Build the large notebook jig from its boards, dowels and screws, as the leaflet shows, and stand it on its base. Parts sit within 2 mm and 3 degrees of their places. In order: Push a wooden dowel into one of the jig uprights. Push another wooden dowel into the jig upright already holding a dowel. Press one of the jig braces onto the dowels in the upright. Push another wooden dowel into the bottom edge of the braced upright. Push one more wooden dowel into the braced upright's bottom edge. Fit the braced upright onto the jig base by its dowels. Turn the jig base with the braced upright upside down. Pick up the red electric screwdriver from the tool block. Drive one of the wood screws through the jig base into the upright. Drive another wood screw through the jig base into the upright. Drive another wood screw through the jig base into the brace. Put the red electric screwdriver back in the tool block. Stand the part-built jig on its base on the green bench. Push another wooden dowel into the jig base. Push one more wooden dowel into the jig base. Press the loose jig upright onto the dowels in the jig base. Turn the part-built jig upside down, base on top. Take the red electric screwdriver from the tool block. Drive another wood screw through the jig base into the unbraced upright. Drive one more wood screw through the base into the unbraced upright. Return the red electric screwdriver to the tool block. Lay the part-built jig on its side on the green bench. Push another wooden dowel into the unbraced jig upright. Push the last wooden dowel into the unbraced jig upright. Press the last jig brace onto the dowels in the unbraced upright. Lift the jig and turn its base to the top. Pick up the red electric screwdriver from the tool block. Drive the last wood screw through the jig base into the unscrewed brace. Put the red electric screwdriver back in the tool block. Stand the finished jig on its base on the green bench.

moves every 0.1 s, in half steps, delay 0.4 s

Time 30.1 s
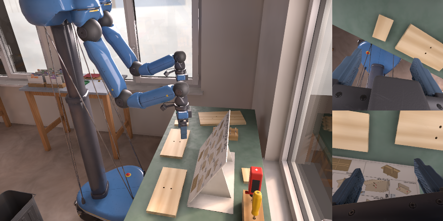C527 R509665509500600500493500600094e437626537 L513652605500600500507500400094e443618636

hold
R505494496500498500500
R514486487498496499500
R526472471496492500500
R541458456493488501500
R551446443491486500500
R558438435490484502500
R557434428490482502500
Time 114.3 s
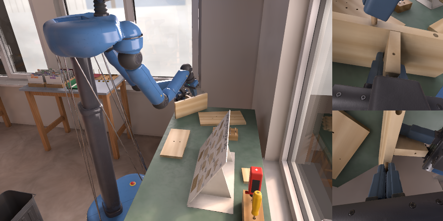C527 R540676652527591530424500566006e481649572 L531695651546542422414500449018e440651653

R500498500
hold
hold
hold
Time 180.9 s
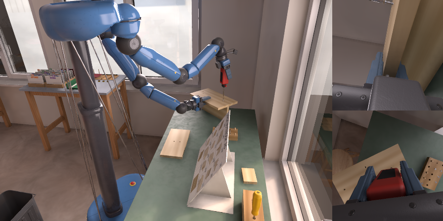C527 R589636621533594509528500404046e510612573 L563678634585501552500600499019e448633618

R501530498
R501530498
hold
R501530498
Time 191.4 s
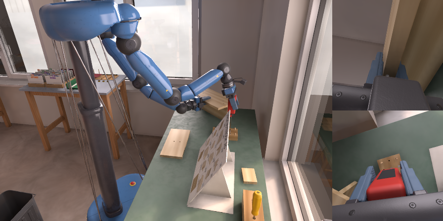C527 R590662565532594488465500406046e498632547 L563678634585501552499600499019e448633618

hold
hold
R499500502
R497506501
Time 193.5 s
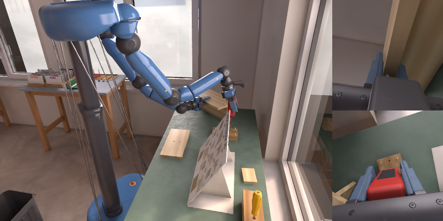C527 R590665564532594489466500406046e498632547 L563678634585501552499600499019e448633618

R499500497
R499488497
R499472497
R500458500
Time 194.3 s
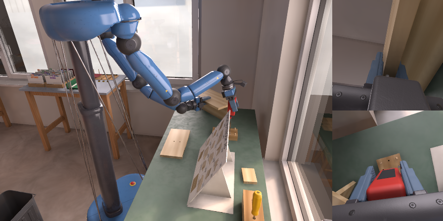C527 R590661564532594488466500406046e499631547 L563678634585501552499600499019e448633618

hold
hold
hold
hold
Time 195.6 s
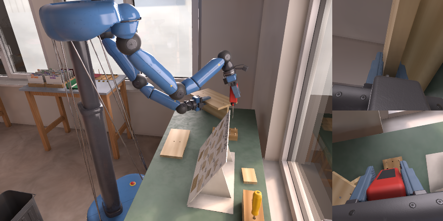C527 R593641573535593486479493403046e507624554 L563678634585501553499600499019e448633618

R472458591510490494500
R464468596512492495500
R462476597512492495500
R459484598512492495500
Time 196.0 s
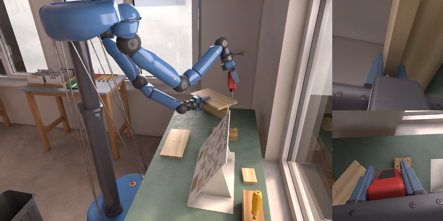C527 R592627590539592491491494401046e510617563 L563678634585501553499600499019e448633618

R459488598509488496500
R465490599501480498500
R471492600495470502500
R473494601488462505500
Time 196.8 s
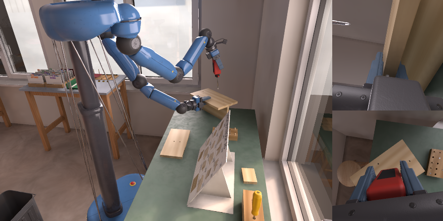C527 R577621634542591507518499402046e504610582 L563678634585501553499600499019e448633618

R451514583505484507500
R455516567506490505500
R467518548505494503500
R482516527504498502500
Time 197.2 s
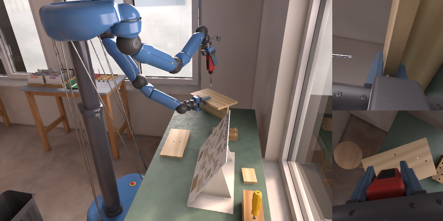C527 R569622655534593510542494409046e502600593 L563678634585501553499600499019e448633618

R491512509
R497504501502500501500
R498500499
hold
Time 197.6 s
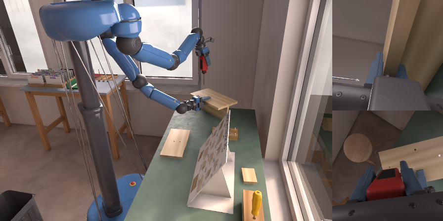C527 R561627667531594515547499411046e499598597 L563678634585501552499600499019e448633618

hold
R500490496
R504484488498502499500
R512482468496508498500
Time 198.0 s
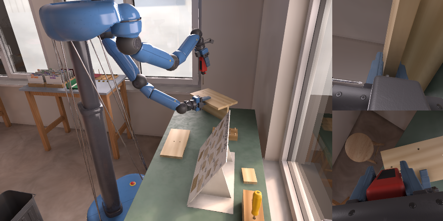C527 R561628667531594516547500411046e499599596 L563678634585501552499600499019e448633618

R521482446495514497500
R529486421496520495500
R534492403496524494500
R532498393502526496500
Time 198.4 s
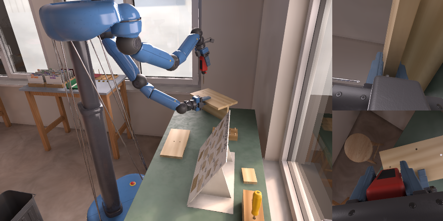C527 R562626664532594514544498410046e499599595 L563678634585501552499600499019e448633618

R527500390508526502500
R524506391512526504500
R523510393513526502500
R526514392509526500500
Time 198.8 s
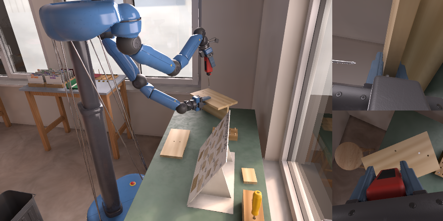C527 R570624644537593507528496404046e501608587 L563678634585501552499600499019e448633618

R530518392503526499500
R534520394496524498500
R538522396493524496500
R536526395494524495500
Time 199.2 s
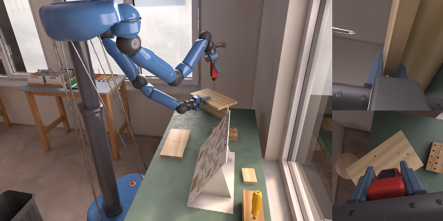C527 R576627620537593508509505401046e503618573 L563678634585501552499600499019e448633618

R533530396493524496500
R530536396494524499500
R523542402496522500500
R514552411498520504500
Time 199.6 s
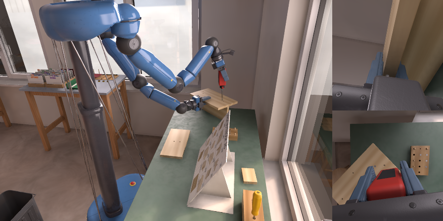C527 R584632596540592498490502401046e504623563 L563678634585501552499600499019e448633618

R506558422502518510500
R501558440503512511500
R498550461504508506500
R496534482503504504500
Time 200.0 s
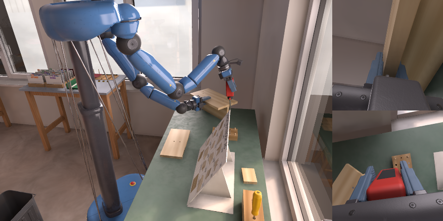C527 R590643574538592489473499404046e503627553 L563678634585501552499600499019e448633618

R496518495
R498506499
hold
hold
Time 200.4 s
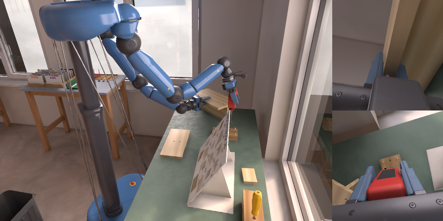C527 R590654564532594488467500406046e501630548 L563678634585501552499600499019e448633618

R499502502
R497510501
R497520501500502500500
R497524501
R497524501
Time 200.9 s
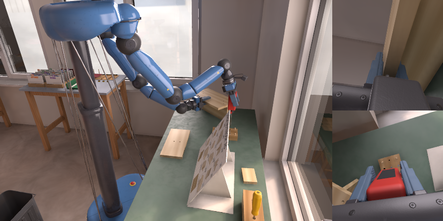C527 R590655564532594489467500406046e501630548 L563678634585501552499600499019e448633618

R496522500
R497514501
R498506499
hold
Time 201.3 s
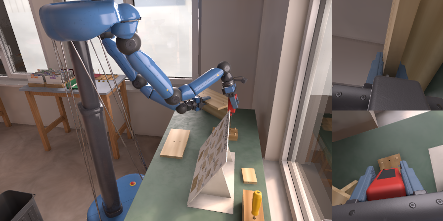C527 R590660565532594488466500406046e499631547 L563678634585501552499600499019e448633618

hold
hold
R499500502
R499506502
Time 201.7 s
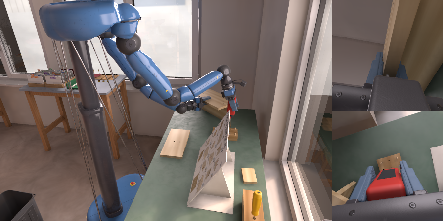C527 R589664564532594488466500406046e498632547 L563678634585501552499600499019e448633618

R500510500
R498510499
R498514499
hold
R498512499
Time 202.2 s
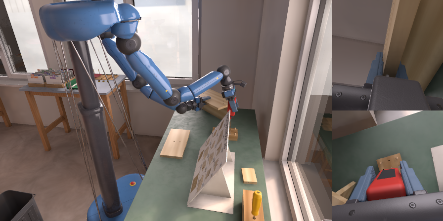C527 R590665565532594488466500406046e498632547 L563678634585501552499600499019e448633618

hold
hold
hold
hold
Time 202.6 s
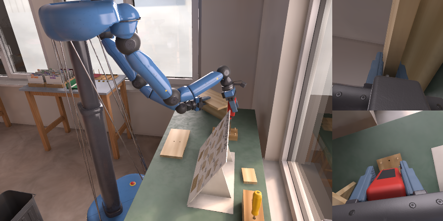C527 R589665565532594488466500406046e498632547 L563678634586501552499600499019e448633618

hold
hold
hold
hold
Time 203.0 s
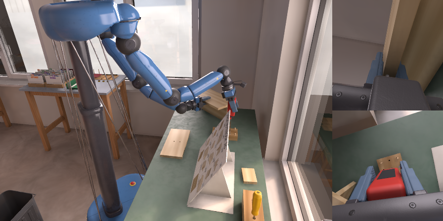C527 R590665565532594488466500406046e498632547 L563678634585501552499600499019e448633618

hold
hold
hold
hold
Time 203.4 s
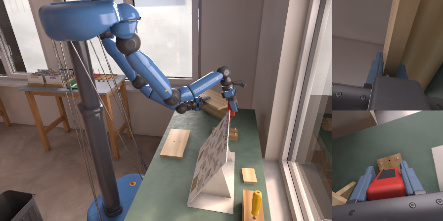C527 R590665565532594488466500406046e498632547 L563678634585501552499600499019e448633618

hold
hold
hold
hold
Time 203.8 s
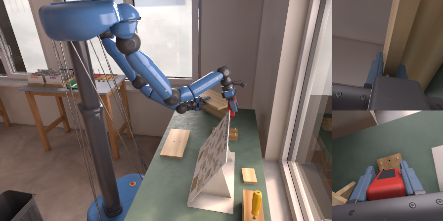C527 R590665565532594489466500406046e498632547 L563678634585501552499600499019e448633618

hold
hold
hold
hold
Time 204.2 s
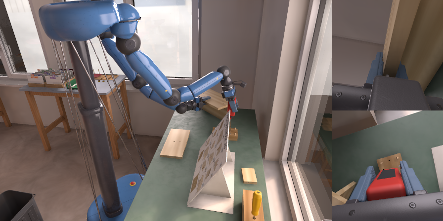C527 R590665565532594489466500406046e498632547 L563678634585501552499600499019e448633618

hold
R499506497
R497502496
R500490496
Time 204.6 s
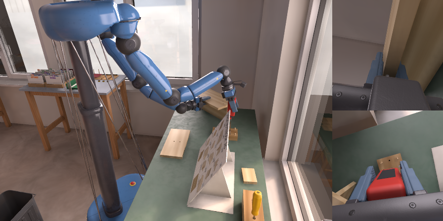C527 R590665565532594488466500406046e498632547 L563678634585501552499600499019e448633618

R499474497502500501500
R498460499
R498456499
R500462500
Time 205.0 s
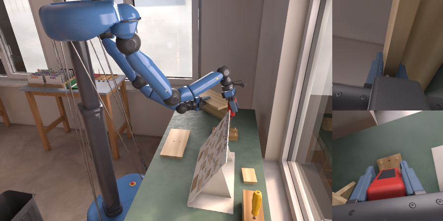C527 R589665564532594488466500406046e498632547 L563678634585501552499600499019e448634618

R500472500
R498484499
hold
hold
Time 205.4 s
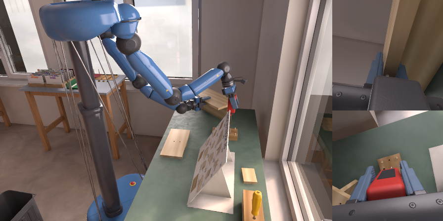C527 R590657564532594489466501406046e500630547 L563678634585501552499600499019e448633618

hold
hold
R503486508498496499500
R508472515496492498500
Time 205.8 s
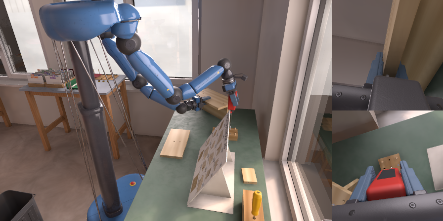C527 R590655564532594489466501406046e501630547 L563678634585501552499600499019e448633618

R511450526492488498500
R514434539489482499500
R516422553490480497500
R511420562493480496500
R502426571497482496500
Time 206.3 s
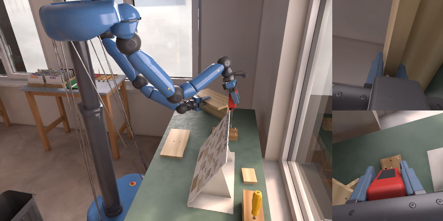C527 R591649567533593488471498404046e503628550 L563678634585501552499600499019e448633618

R492436581502484496500
R480448588505488494500
R471458593510490494500
R465468595512492495500
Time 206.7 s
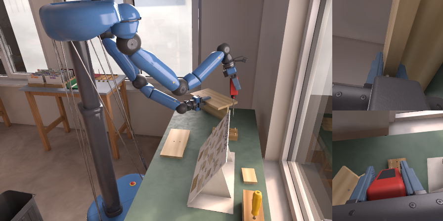C527 R594633581537592488486493401046e510620559 L563678634585501552499600499019e448633618

R462476597512492495500
R459484598511490497500
R461488599508486497500
R465492599501480498500
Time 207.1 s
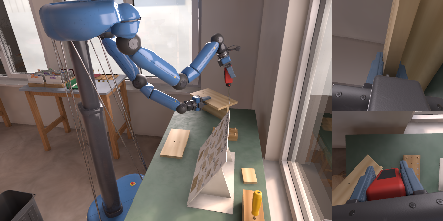C527 R588623601542591497494499400046e509616568 L563678634585501553499600499019e448633618

R470494599496472500500
R474494599489464503500
R474496599485458508500
R468500598487460509500
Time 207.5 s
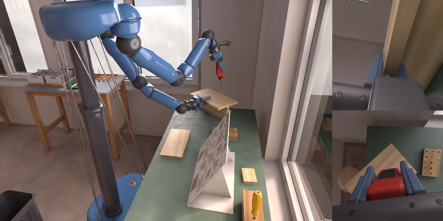C527 R580621623544590506505504400046e504614577 L563678634585501553499600499019e448633618

R461504594492468507500
R452508590498476508500
R450512585505484507500
R457518568506490505500
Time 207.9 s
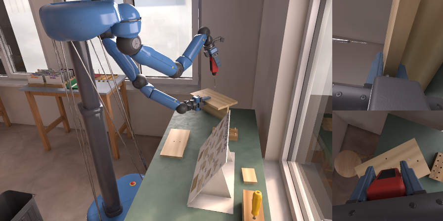C527 R574621645537592509533495406046e504604588 L563678634585501553499600499019e448633618

R467520546505494503500
R483516525504498502500
R491512509
R497504501502500501500
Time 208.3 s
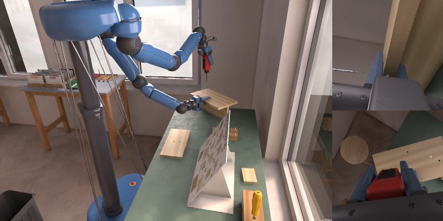C527 R563625664531594514546498411046e500598596 L563678634585501552499600499019e448633618

hold
hold
hold
R498498499
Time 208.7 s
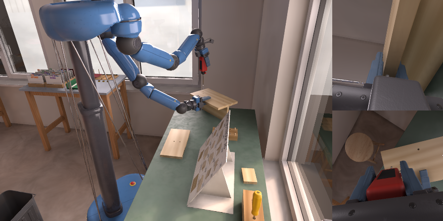C527 R561628667530594516547500412046e499599596 L563678634585501552499600499019e448633618

R498502499
R500506500
R500506500497500501500
R498506499
R498506499
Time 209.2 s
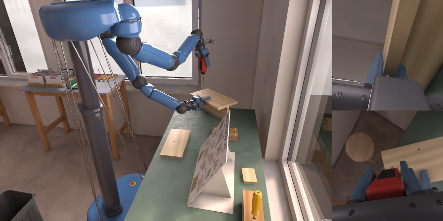C527 R561629667530594517547500412046e499599596 L563678634585501552499600499019e448633618

R498508499
R498508499
R498508499
R498508499
